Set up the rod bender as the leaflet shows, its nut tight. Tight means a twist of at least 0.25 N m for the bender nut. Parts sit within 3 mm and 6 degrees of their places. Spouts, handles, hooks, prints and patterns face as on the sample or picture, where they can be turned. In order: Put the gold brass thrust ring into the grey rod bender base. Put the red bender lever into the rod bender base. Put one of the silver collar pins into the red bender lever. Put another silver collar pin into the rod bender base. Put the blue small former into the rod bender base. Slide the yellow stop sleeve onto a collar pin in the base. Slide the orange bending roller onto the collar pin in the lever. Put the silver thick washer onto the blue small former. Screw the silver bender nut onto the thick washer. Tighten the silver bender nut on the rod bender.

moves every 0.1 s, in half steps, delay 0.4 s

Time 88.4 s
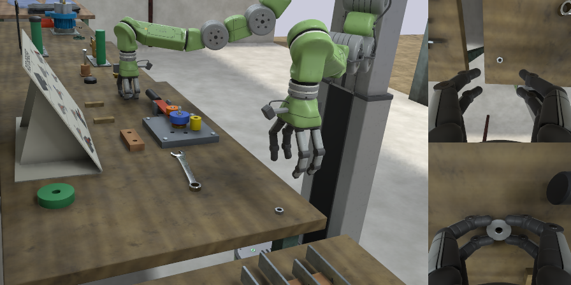C523 R427634656500600500542500409019t519482629i518516629m482516629r482483630e504571665 L545602469500600500458500591066t519541646i518459647m482460646r482541646e582554535

R540438444
R551440428
R555446419 L503500501
R556454416
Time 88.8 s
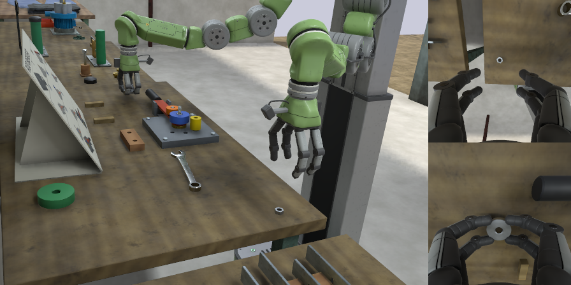C523 R430625652499600500542500409019t519482629i518516629m482516629r482483630e507570663 L545602469500600500458500591066t519541646i518459647m482460646r482541646e582554535

R558464415
R560470414
R560476411
R560482411e524488461
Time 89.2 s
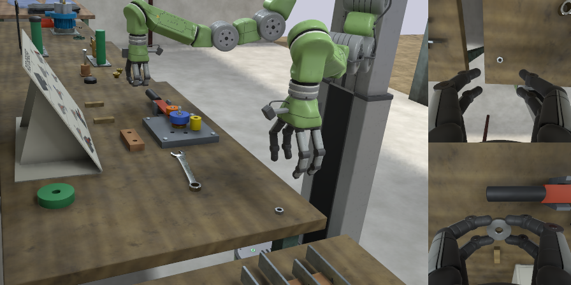C523 R441613635499600500542501409019t519482629i518516629m482516629r482483630e514570656 L546602469500600501458500591066t519541646i518459647m482460646r482541646e582554535

R562486410e525482463 Le496510497
R563488412
R561490413
R560488414
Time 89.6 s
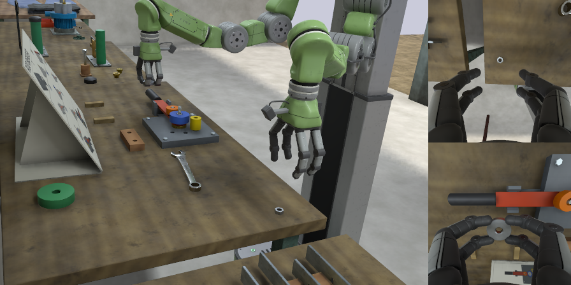C523 R454608616499600501542501409019t519482629i518516629m482516629r482483630e520569648 L546602469500600501458500591066t519541646i518459647m482460646r482541646e582554535

R560490414
R559494417
R551504428
R540516445
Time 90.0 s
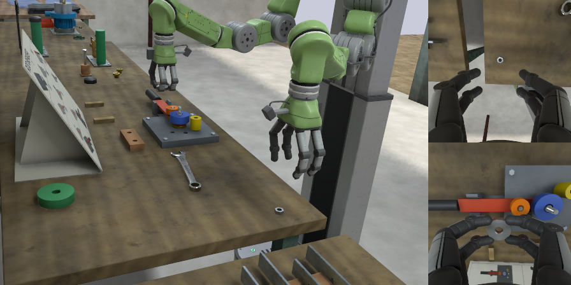C523 R467606596500600501542501409019t519482629i518516629m482516629r482483630e526567640 L546602469500600501458500591066t519541646i518459647m482460646r482541646e582556535

R524522468
R509522491
R503514501
hold
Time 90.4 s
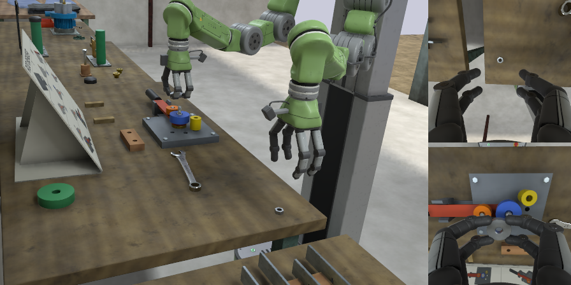C523 R478607580500600501542501409019t519482629i518516629m482516629r482483630e530568632 L546602469500600501458500591066t519541646i518459647m482460646r482541646e582556535

R502498503
hold
hold
R502502503
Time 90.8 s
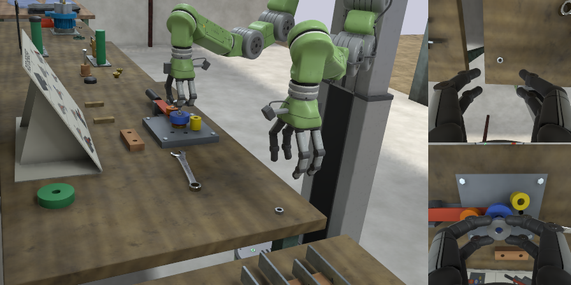C523 R479611578500600500542500409019t519482629i518516629m482516629r482483630e530570632 L545602469500600501458500591066t519541646i518459647m482460646r482541646e582556535

R502508503
R502510503
R502510503
R502508503
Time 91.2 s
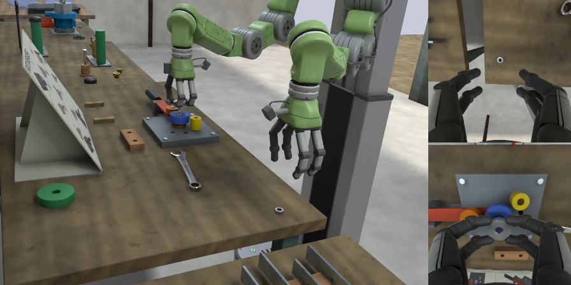C523 R479611578500600500542500409019t519482629i518516629m482516629r482483630e530570632 L546602469500600501458499591066t519541646i518459647m482460646r482541646e582556535

R504510503
R503510501
R501510502
R502508503
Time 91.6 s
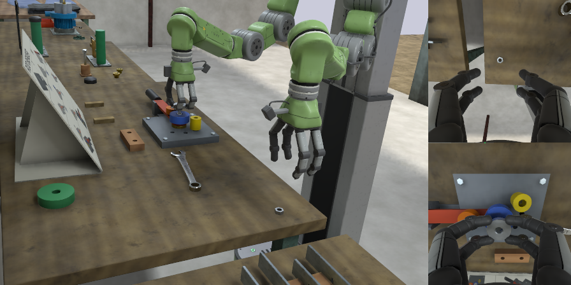C523 R479613578500600500542500409019t519482629i518516629m482516629r482483630e530572632 L545602469500600501458500591066t519541646i518459647m482460646r482541646e582556535

R502508503
R502510503
R502510503
R504508503
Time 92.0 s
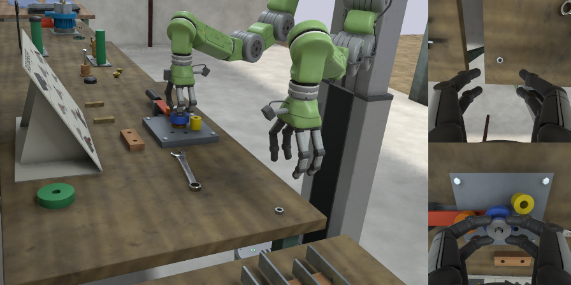C523 R479616578500600500542500409019t519482629i518516629m482516629r482483630e531573632 L546602469500600501458500591066t519541646i518459647m482460646r482541646e582556535

Rt500504498i500492497r500510495
hold
hold
Lt500501500i500499500m500499501
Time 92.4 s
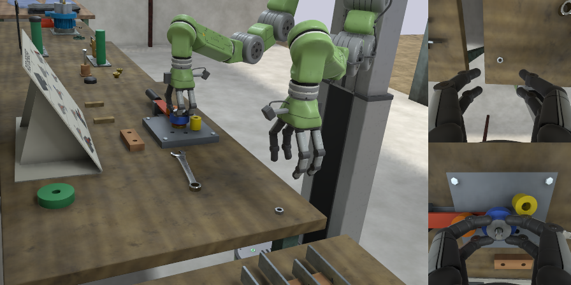C523 R479618578500600500542500409019t519482629i518516629m482516629r482483630e531575633 L546602469500600501458500591066t519541646i518459647m482460646r482541646e582556535

Lt500507502i500493502m500493502r500507502
Lt500515503i500482503m500481503r500518503
Lt500525502i500473501m500472501r500527501
Lt500523499i500474498m500473498r500526498
Lt500518497
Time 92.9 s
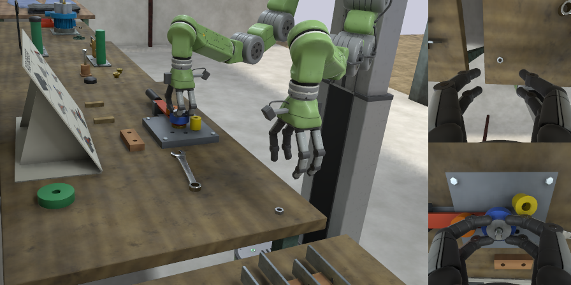C523 R479618578500600500542500409019t519482629i518516629m482516629r482483629e531575633 L546602469500600501458500591069t519543647i518458647m482458647r482542647e582556535

Lm500492498
Li500497499
hold
Lr500501500
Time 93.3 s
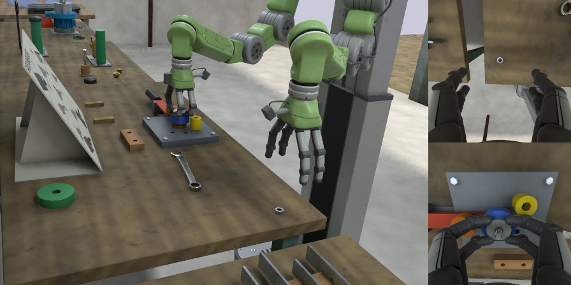C523 R479618578500600500542500409019t519482629i518516629m482516629r482483629e531575633 L546602469500600501458500591124t519569648i518429648m482429647r482571647e582556535

Rt500503499i500495498m500494498r500507497 L502500503t500492500i500504500m500504500r500496500
R502500503500498500500t500501500i500499500m500499500r500502500 L502508503500496500500t500487500i500509500m500510500r500490500
R502500503500496500500t500499500i500501500m500501500r500499500 L502516503500492500500t500488500i500512500m500512500r500488500
R502498503500496500500t500498500i500501500m500501500r500499500 L500522504500490500500t500491500i500511500m500511500r500489500
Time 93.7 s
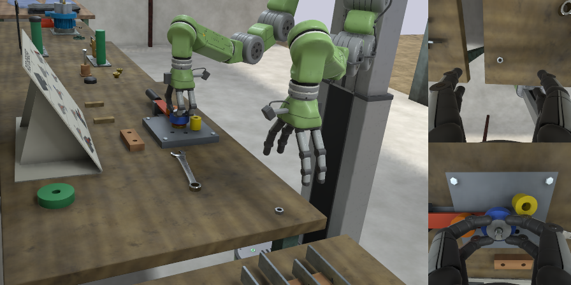C523 R479618578500600500542500409019t519482629i518516629m482516629r482483629e531575633 L546602469500600501458500591126t519574646i518427647m482426647r482573647e582556535

R502496503500496500500t500498500i500502500m500502500r500499500 L498524505498490501500t500494500i500511500m500511500r500489500
R501486502t500497500i500502500m500502500r500498500 L500524504498490501500i500511500m500511500r500489500
R500470504500496500500t500493502i500508500m500508500r500493500 L500524504500490500500t500496500i500511500m500511500r500489500
R495450507501492497500t500493501i500509500m500510500r500491500 L500526504500490500500t500495500i500511500m500511500r500489500
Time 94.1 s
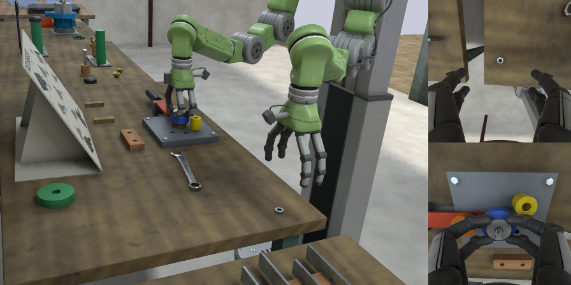C523 R479618578500600500544500410022t519480630i518518630m482517630r482481630e531574633 L546606469500600501453499589106t519560647i518439647m482438647r482561647e582557536

R484442516503482494500t500496500m500508500r500493500 L500526504500490500500t500493500i500511496m500511496r500489495
R465450528508464489500i500504500r500497500 L500524504500488500500t500492500i500511491m500511492r500488491
R451462539513448486500 L500524504498488501500t500491500i500512486m500512487r500488486
R445470545515440485500 L500526504498490501500t500491496i500511487m500512487r500489488
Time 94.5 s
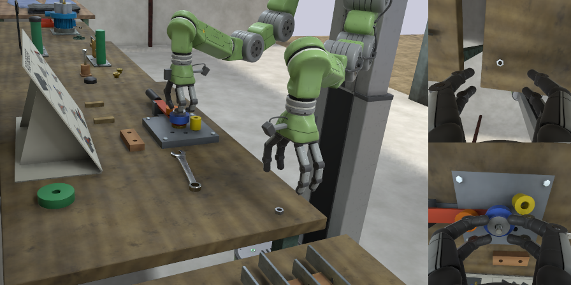C523 R479612578501600501548500412034t519474631i518524630m482523630r482475630e530571632 L545612470500600501447500585088t519554647i518451647m482451647r482549647e582560536

R444476547516438487500 L500526504500492500500t500491493i500510492m500510491r500491492
R446482546516438489500 L500524504500494500500t500492489i500504496m500503495r500497496
R446484546520438491500 L502524503500496500500t500489487i500503499m500502499r500498499
R446486546521438493500e465460483 L502524503500496500500t500490491m500502500r500499500e499504498
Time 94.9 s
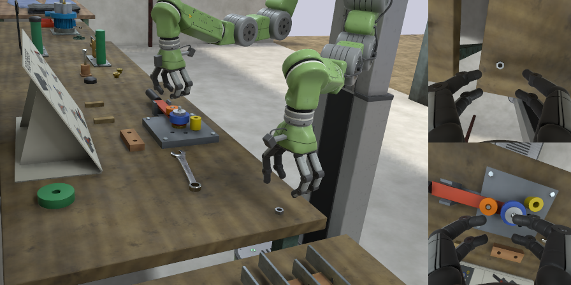C523 R469603586509599510575500434039t519473630i518527630m482527630r482472630e521555630 L545618470500600500440500580061t519544646i518467634m482466635r482533634e583563537

R447486545520436495500 L501524502t500493500i500507498m500507498r500493498
R447488545521438500500 L501524502498498501500t500507506i500501500m500501500r500499500
R447486548522438502500 L502524503t500504501
R448486547521438504500e497494499 L503522505t500499495e497522499
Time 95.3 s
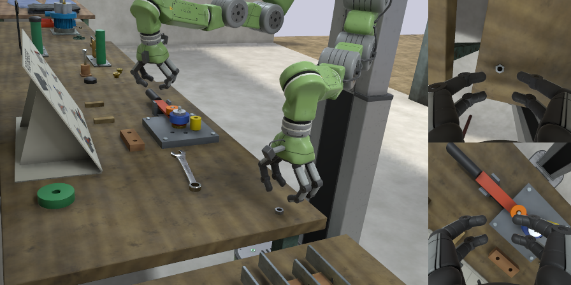C523 R457600596508596529597500475039t519473630i518527630m482527630r482472630e512543627 L545624470500600501437499577043t519531632i518472631m482471631r482529631e583565537

R450486546520438507500 L502516503t500494494
R449488549521436509500
R449486549520436512500 L501498502t500498499
R449488549517438514500 Lt500499500
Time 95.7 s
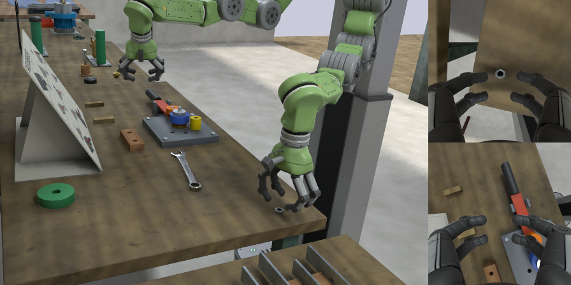C523 R444597606491590543598500522039t519473630i518527630m482527630r482472630e511539627 L545629470500600500436500577044t519533634i518473631m482473631r482527630e583568538

R450488551515438515500
R450488551514438517500
R451488548512440518500
R455490546510446517500
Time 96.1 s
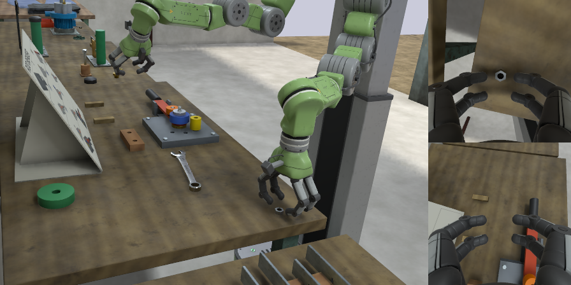C523 R431594616463582544576500565039t519473630i518527630m482527630r482472630e517547634 L545631470500600500436500577040t519528631i518473631m482472631r482528631e583569538

R461492540507454517500
R473492529504468511500
R486494517502482508500
R495498507500492504500
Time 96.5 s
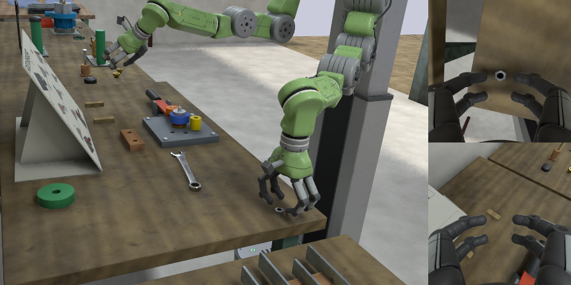C523 R420592625437572529541499591039t519473630i518528630m482527630r482472630e525557647 L545630470500600500436500577039t519528631i518473631m482472631r482528631e583569538

hold
hold
L502506503500504500500
L504514503500506500500
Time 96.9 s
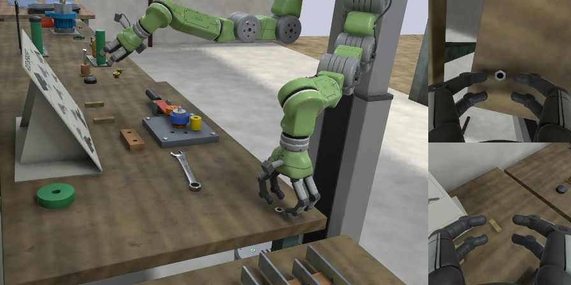C523 R415590629428567519525499597039t519473630i518528630m482527630r482472630e528561652 L545630470500600500436500577039t519528631i518473631m482472631r482528631e583569538

L504514503500504500500
L503510501500504500500
hold
L502502503
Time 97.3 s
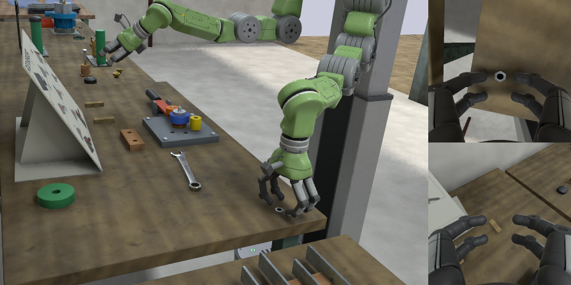C523 R415591629428567519525500597039t519473630i518528630m482527630r482472630e529561652 L545632470500600501438499578039t519528631i518473631m482472631r482528631e583570538

Li500499500
hold
Lt500497499i500502500m500502500r500497500
R501498502 Lt500495499i500505500m500505500r500495500
Lt500495500
Li500505500m500505500r500495500
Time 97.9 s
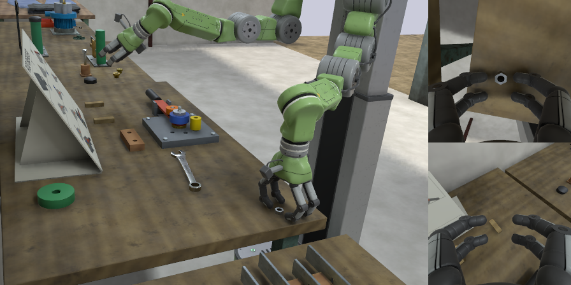C523 R415591629428567519525500597039t519473630i518528630m482527630r482472630e528561652 L545633470500600500439500579039t519528631i518473630m482473630r482528630e583570537

Lt500498500i500504500m500504500r500495500
Lt500498500i500504500m500504500
Lt500498500i500504500m500504500r500495500
Lt500497501i500504501m500504501r500496501
Lt500497501i500504501m500504501r500496501
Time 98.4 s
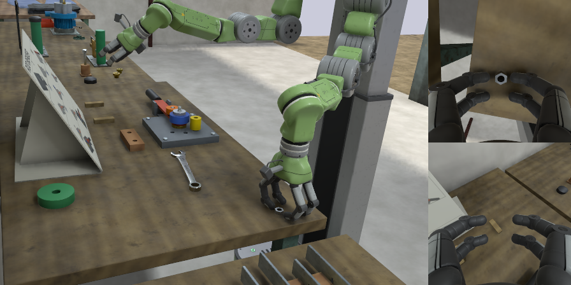C523 R415590629428567519525500597039t519473630i518528630m482527630r482472630e528561652 L545634470500600501439499579029t519523630i518478630m482478630r482522630e583570537

Lt500496500i500504500m500504500r500495500
Lt500496500i500505500m500505500r500495500
Lt500496500i500505500m500505500r500495500
Lt500501500i500500501m500505500r500495500
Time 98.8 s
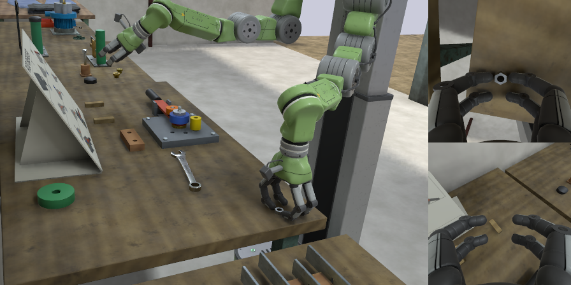C523 R415590629428567519525500597039t519473630i518528630m482527630r482472630e528561652 L545633470500600501439499579022t519520631i518482630m482482630r482517630e583570537

Li500499500m500505500r500495500
Lm500505500r500495500
Lm500505500r500495500
Lm500505500r500496500
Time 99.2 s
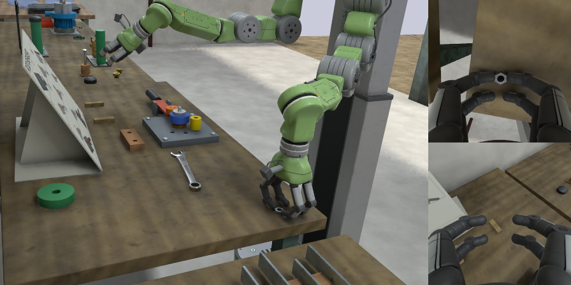C523 R415590629428567519525500597039t519473630i518528630m482527630r482472630e528561652 L545633470500600500439499579015t519517631i518486631m482487630r482512631e583570537

Lt500498500i500501500m500501500r500499500
Lt500494498i500506497m500505497r500495497
Lt500491496i500511495m500509494r500491494
Lt500490495i500513493m500511492r500488492
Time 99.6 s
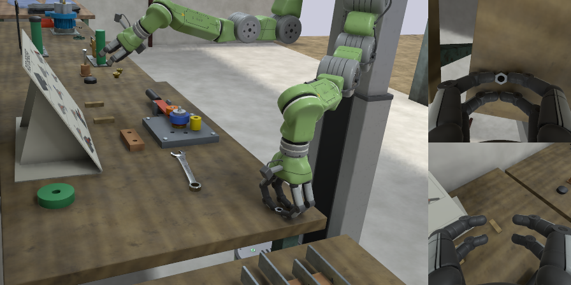C523 R415590629428567519525500597039t519473630i518528630m482527630r482472630e528561652 L545633470500600501439499579017t519518630i518485630m482492630r482507630e583570537

Lt500492496m500511493r500489493
Lt500492496i500513494
hold
hold
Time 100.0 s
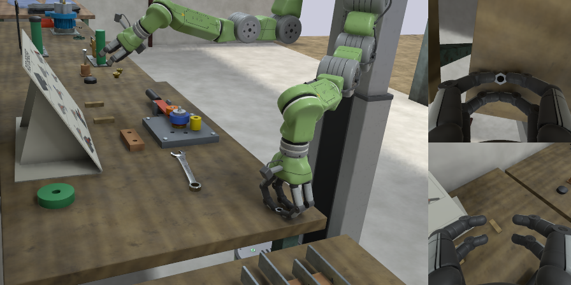C523 R415590629428567519525500597039t519473630i518528630m482527630r482472630e528561652 L545634470500600501439499579013t519515630i518486630m482494629r482505630e583570537

L502488503
L499476507
L489458522
L478446542500502500500
L466444562500504500500
L457446579500506500500
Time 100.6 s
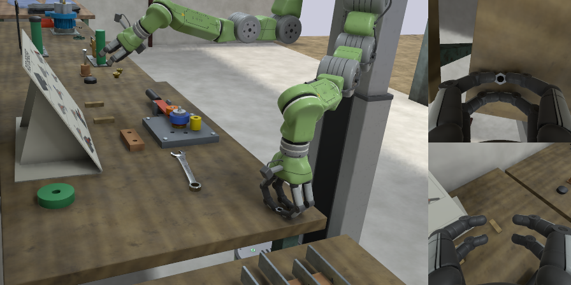C523 R415590629428567519525500597039t519473630i518528630m482527630r482472630e528561652 L545632470500600501439499579013t519515630i518487630m482494629r482505630e583569538

L453454588
L451460589502504499500
L451464589502506499500e490490540
L450468592502506499500
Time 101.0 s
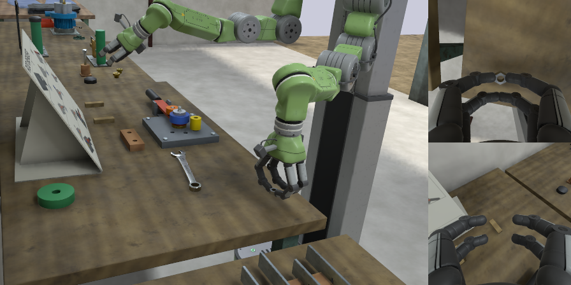C523 R415590629428567519525500597039t519473630i518528630m482527630r482472630e528561652 L539622480500600500441500581013t519515630i518487630m482494629r482505630e582566546

L450474592502504499500
Re497498499 L450476592503504501500e488498532
L450480595501506502500e488500532
L450484595500506500500e484496529
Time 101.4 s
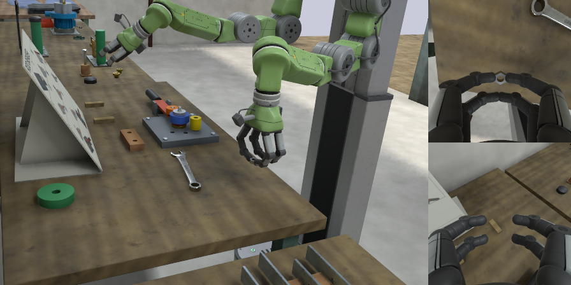C523 R415591629428567519525500597039t519473630i518528630m482527630r482472630e528561652 L529613499500600499444501583013t519515630i518487630m482494629r482505630e581564556

L448488595503506501500e481498527
L450492595503506501500e480500525
L450490592e477494524
L449490593500504500500e474492524
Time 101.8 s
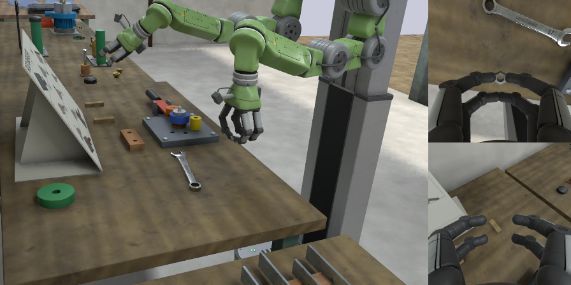C523 R415590629428567519525500597039t519473630i518528630m482527630r482472630e528560652 L517609519500600499447501585013t519515630i518487630m482494629r482505630e579563563

L449490593501506502500e470490524
L451492594503506501500e465490524
Re497502499 L451492594503506501500e465482524
L450490592501506502500
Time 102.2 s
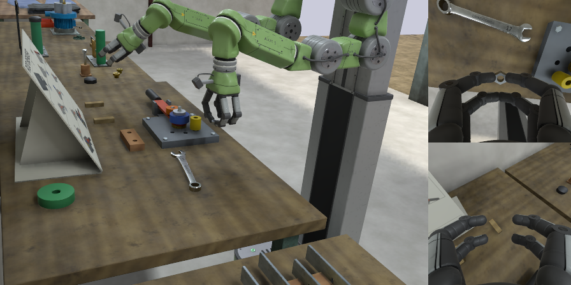C523 R415590629428567519525500597039t519473630i518528630m482527630r482472630e528560652 L506607539500600499450501587013t519515630i518487630m482494629r482505630e575562569

L452494591501506502500
L455500587
Re497502499 L460508573501504502500e465484524
L471516555501504502500
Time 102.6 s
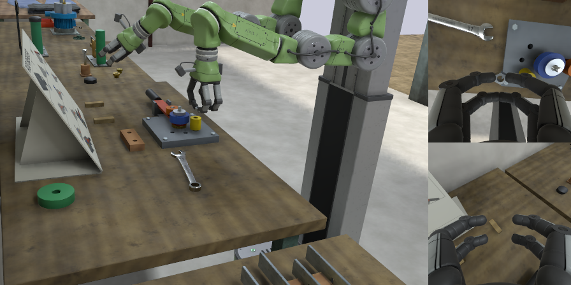C523 R415590629428567519525500597039t519473630i518528630m482527630r482472630e528560652 L494605560500600500454500589013t519515630i518487630m482494629r482505630e567558575

L484522532
L495522512
L502512503
hold
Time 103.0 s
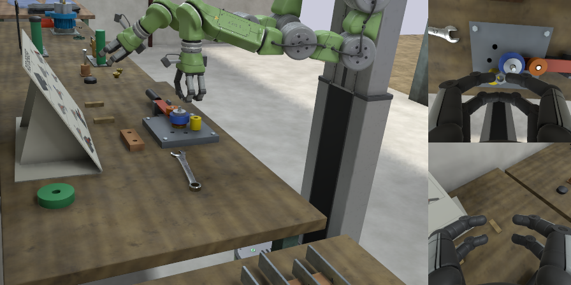C523 R415591629428567519525500597039t519473630i518528630m482527630r482472630e528561652 L484606577501600500458500591013t519515630i518487630m482494629r482505630e560555580

hold
hold
hold
hold
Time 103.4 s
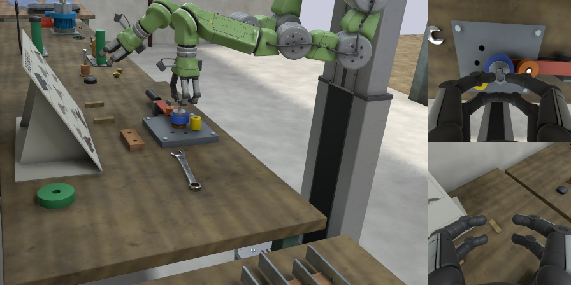C523 R415591629428567519525500597039t519473630i518528630m482527630r482472630e528561652 L483610580500600500458500591013t519515630i518487630m482494629r482505630e560557581

L503500498
hold
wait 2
L503500498
L503506496
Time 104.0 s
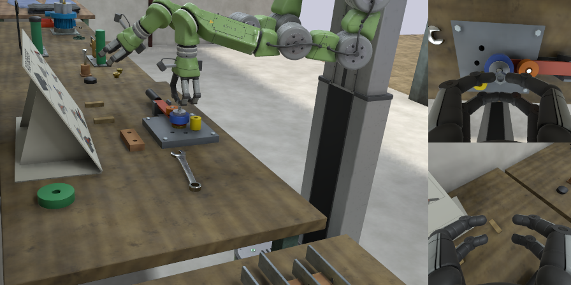C523 R415591629428567519525500597039t519473630i518528630m482527630r482472630e528561652 L483610580500600500458500591013t519515630i518487630m482494629r482505630e560557581

L503510496
L502510499
L503508501
L503508501
L503510501
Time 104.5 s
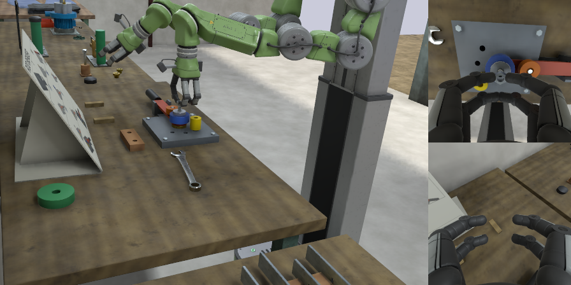C523 R415591629428567519525500597039t519473630i518528630m482527630r482472630e528561652 L483611579500600500458500591013t519515630i518487630m482494629r482505630e560558580

L503510501t500492497i500514493
L502508499
L502504499
hold
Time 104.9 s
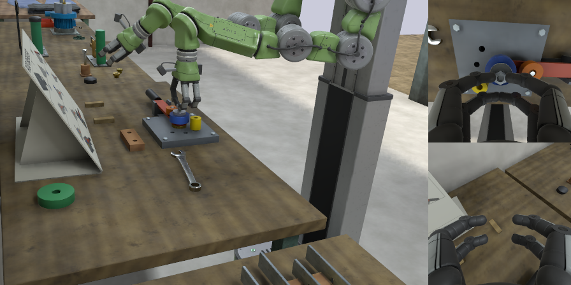C523 R415591629428567519525500597039t519473630i518528630m482527630r482472630e528561652 L483614580500600500458500591013t519515630i518487630m482494629r482505630e560559580

hold
L503500496500526500500
L504498491500556500500t500491496i500514492m500512493r500488493
L503498489500580500500
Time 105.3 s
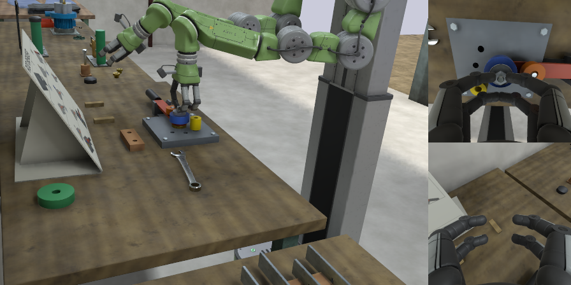C523 R415590629428567519525500597039t519473630i518528630m482527630r482472630e528561652 L483615580500600500458500591013t519515630i518487630m482494629r482505630e560559580

Re497498499 L501500486500596500500e492520493
Re497496499 L500500484500604500500e489522492
L498500485500606500500
L495500487499606498500
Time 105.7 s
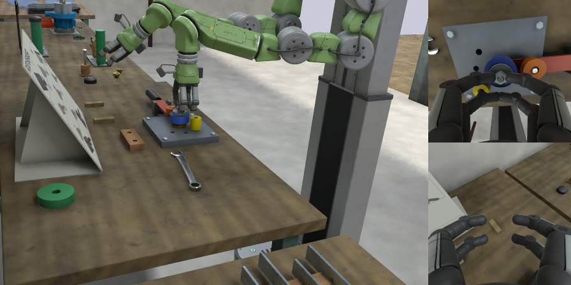C523 R415591629428567519525500597039t519473630i518528630m482527630r482472630e528561652 L483615579500600500485500599013t519515631i518487630m482494629r482505630e560561580

L493500488500606500500
L492500490500606500500
L492500493500606500500
L491500496500606500500
